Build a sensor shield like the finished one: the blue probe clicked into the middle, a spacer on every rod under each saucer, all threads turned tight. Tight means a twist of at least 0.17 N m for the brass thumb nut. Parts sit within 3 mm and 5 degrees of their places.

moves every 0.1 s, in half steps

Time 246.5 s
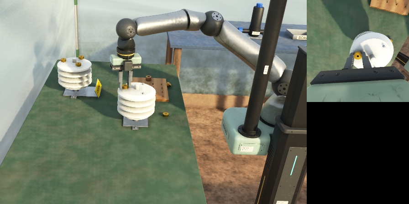C528 R484655571500600500595500531024e567596607

R500500500500590500500
R500500500500606500500
R500500500500608500500e505484485
R500500500500608500500
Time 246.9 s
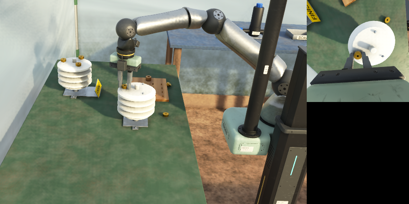C528 R484655571500600500591500459024e568593605

R500500500500600500500
R500500500500562500500e503492494
R500500500500524500500
hold
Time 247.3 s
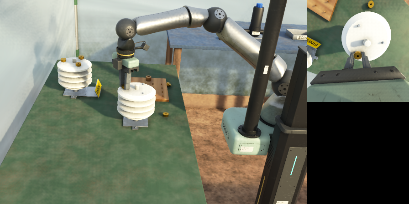C528 R484655571500600500562500422022e569591603

hold
R500500500500502500511
hold
hold
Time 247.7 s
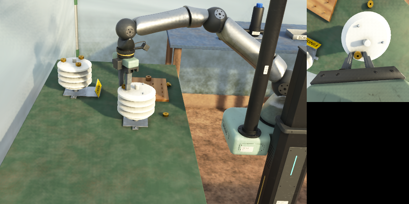C528 R484655571500600500561500421033e569591603

hold
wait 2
R503478501500496500500
R511458503500488500500
R533458509500464500500
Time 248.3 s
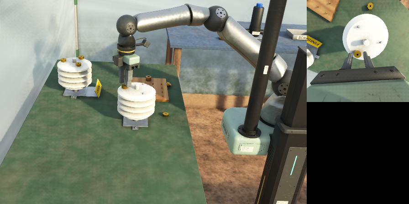C528 R485650571500600500564500424033e570589603

R550472515500440500500e540470542
R558484517500428500500e545476550
R558496517500426500500e542482549
R556504514499424498500e540486546
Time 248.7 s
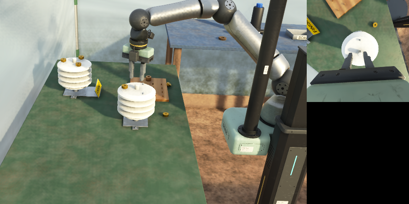C528 R496646574499600500591501458033e579584613

R555506515499424498500e537492544
R552508514500426500500e534498543
R550508515500426500500e532502544
R550510515500426500500e529506543
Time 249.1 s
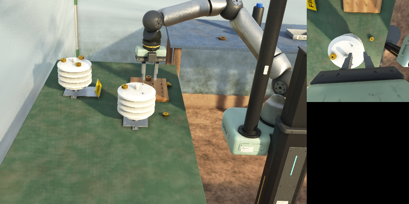C528 R509648577499600500598501521033e588583622

R550514515501426497500e528510544
R550520515501426497500e526514545
R549526513500426500500e526520545
R547534514500426500500e524528546
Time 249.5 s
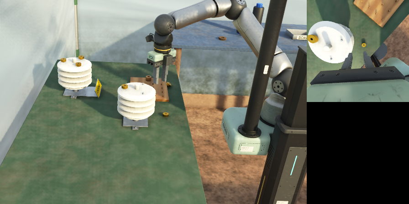C528 R520652581500600500571500571033e594585632

R544544512500428500500e516534544
R533568509499442498500e504540539
R520588507499460498500e492544530
R508594502500480500500e483544519
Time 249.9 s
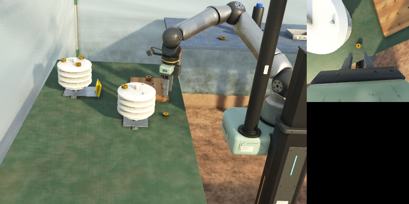C528 R527667583500600500534500594033e595594641

R503586501e482538513
R500566500e482528506
R500544500e488518503
R500522500500500500500
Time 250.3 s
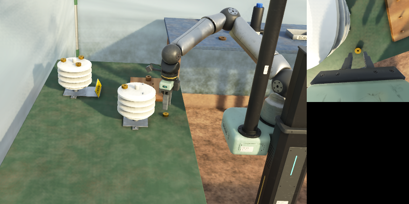C528 R528681583500600500531500595033e592601643

R500508500
hold
hold
hold
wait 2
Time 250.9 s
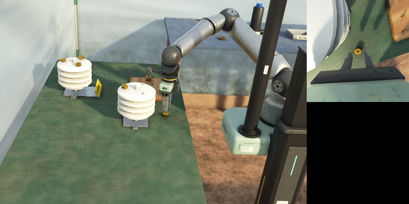C528 R528682583500600500531500595033e592601643

R500512500
R500524500
R500530500
R501532502
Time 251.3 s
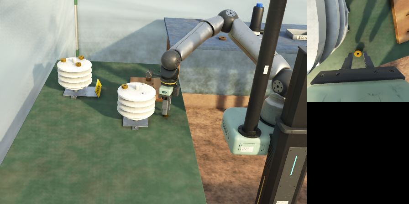C528 R528688583500600500531500595033e591602643

R500528500
R500520500e495512503
R502510499e498510504
hold
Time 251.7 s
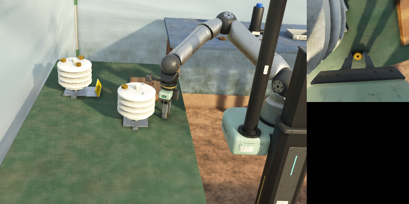C528 R528691583500600500531500595033e589605643

hold
hold
R500500500500500500467
hold
hold
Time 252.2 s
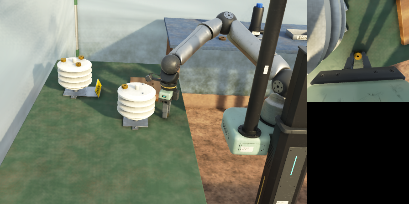C528 R528691583500600500531500595023e589605643

hold
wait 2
R500478500
R500452500
R500424500e519470496
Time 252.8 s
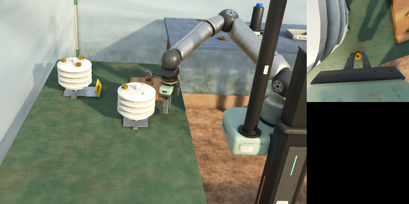C528 R528684583500600500531500595022e591602643

R498408501500498500500e522466494
R497408502500482500500e519468493
R495418499500464500500e510482494
R488436500502446499500e497500499
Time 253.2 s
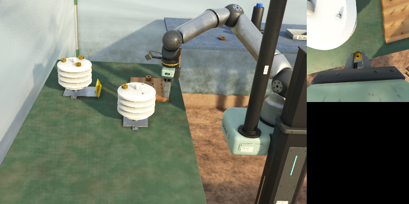C528 R527665583499600500513500599022e595596642

R484454500502432499500e487514501
R480466498500426500500e482520501
R478472499500426500500e480522498
R477476500500424500500e476522495
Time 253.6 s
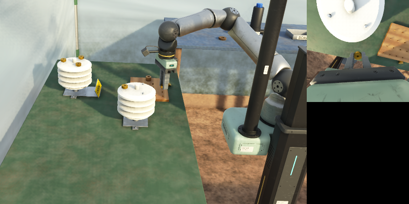C528 R523658583500600500465500594022e592600642

R474478499500424500500e475522493
R471482498500426500500e472522491
R468484497500426500500e471522489
R468486497500424500500e471522486
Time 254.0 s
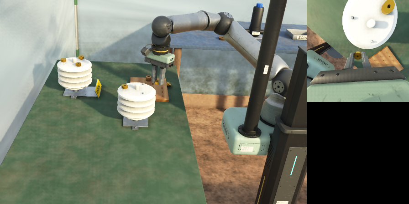C528 R517654582500600499420501559022e586605640

R468488497501424502500e471524486
R467488498501424502500
R465488499500426500500e480492477
R462488499500426500500
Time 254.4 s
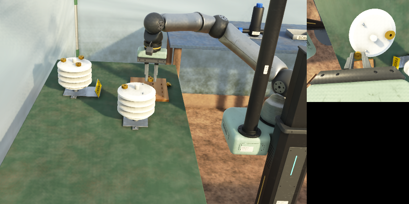C528 R509651582501600500400501499022e580607636

R461490497501428502500
R468504497501442502500
R478514499500460500500
R488512500500480500500
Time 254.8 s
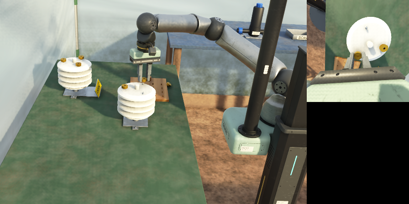C528 R502652581500600500408500461022e575609632

R496504500500494500500
hold
R500500500
hold
R501502502
R501506502
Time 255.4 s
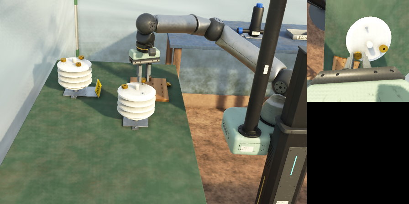C528 R502652582500600500408500460022e575609632

R500508500e497512502
R500510500
R500510500
hold
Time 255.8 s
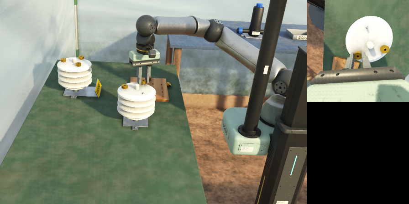C528 R502654582500600500408500460022e575611633

hold
R500504500500548500500
R500504500500596500500e508482498
R500504500500612500500
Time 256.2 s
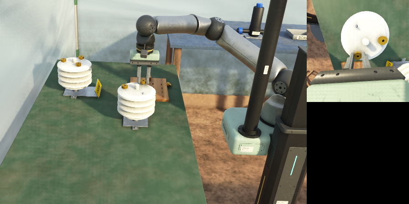C528 R502654582500600500400500505022e576609632

R500504500500612500500e509476495
R500504500500614500500
R500504500500614500500e508476493
R500504500500614500500
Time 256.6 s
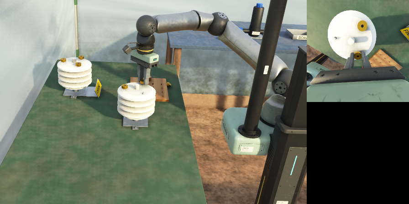C528 R502654582500600500438500579022e578603631

R498504501500612500500e508474491
R498504501500612500500
R498504501500614500500e509472488
R498504501500614500500
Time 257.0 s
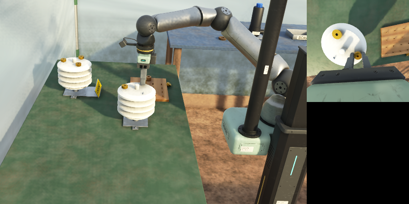C528 R502654582500600500519500598022e580597628

R498504501500614500500e509470483
R498504501500614500500
R498504501500612500500e510470481
R501504502500612500500
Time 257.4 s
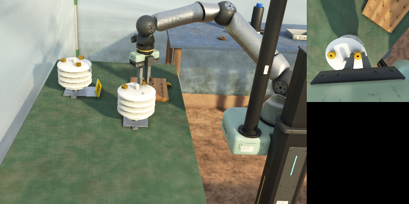C528 R502654582500600500587500550022e582590624

R501504502500614500500e509472479
R501504502502614499500
R501504502500612500500e507472473
R501504502500614500500
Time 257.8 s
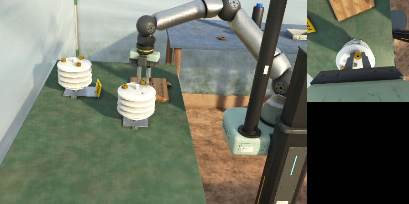C528 R502654582500600500595500467022e584583619

R501504502502608499500e505474472
R501504502502584499500
R501506502500560500500e506476466
R501506502500548500500e509470456
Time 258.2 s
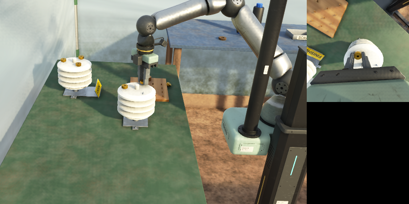C528 R502654582499600500561500420022e586578612

R501504502500546500500e506470455
R501506502501542497500e506468441
R501504502502526499500
Re502490480
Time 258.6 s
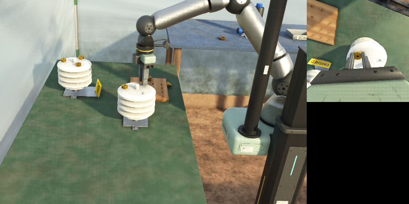C528 R502654582500600500539500408022e587572602

hold
hold
R500500500500500500500
hold
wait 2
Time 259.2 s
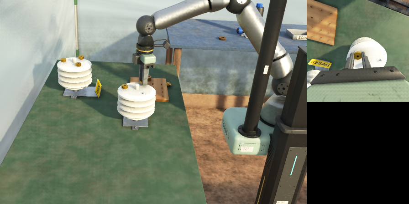C528 R502654582500600500539500408022e587571601

R500502500500448500512
R501504502500398500500
R501504502500384500500e495520535
R500500500500384500500
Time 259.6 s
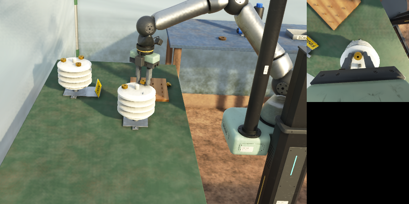C528 R502654582500600500590500455034e587573606

R500500500500382500500
R500500500500382500500e492524535
R500500500502382499500
R500500500500382500500e490528536
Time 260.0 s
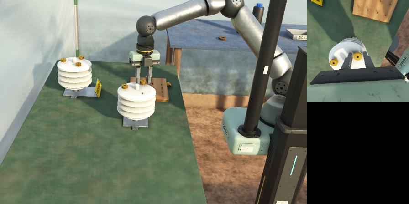C528 R502654582500600500595500532034e585578613

R501500497500382500500
R501500502500384500500e490530531
R499500498500384500500
R500500500500382500500e488534528
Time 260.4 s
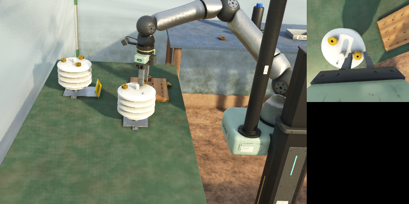C528 R502654582500600500524500597034e584585620

R500500500502382499500
R500500500502382499500e488534523
R500500500500382500500
R500500500500382500500e490534522
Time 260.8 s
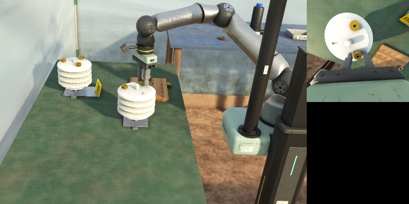C528 R502654582500600500439500579034e581592626

R500500500500382500500
R500500500500382500500e488532516
R500500500500382500500
R500500500500384500500e489532513
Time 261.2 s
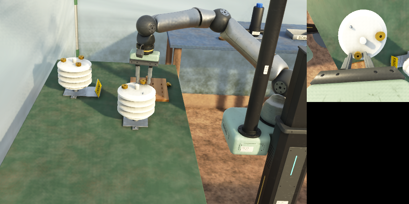C528 R502654582500600500401500513034e579599629

R500500500500384500500
R498500501500382500500e490532510
R500500500501382502500
R500500500500390500500e491528508
